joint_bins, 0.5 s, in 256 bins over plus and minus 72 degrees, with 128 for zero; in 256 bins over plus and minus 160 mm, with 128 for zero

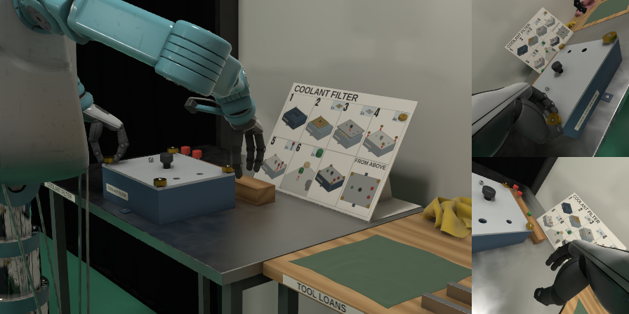R joints 42 72 -64 119 47 -44 32, 416 -284 147, 0 0 -100, 91 41 0, 49, tips 16 15 124, 23 79 125, 6 79 125. L joints 77 41 -126 137 8 -75 102, 304 125 109, -1 1 -100, -95 30 1, 22, tips 15 -27 124, 24 -63 125, 6 -65 125. Torso joints 418. Base. Camera -445 -1349 511, 60 76 -24, 79 -62 0

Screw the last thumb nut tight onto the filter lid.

128 128 128 128 128 128 128 129 128 128 128 128 128 128 128 128 128 134 141 127 125 131 165 90 17 128 125 126 128 129 127 127 129 127 127 128 128 128
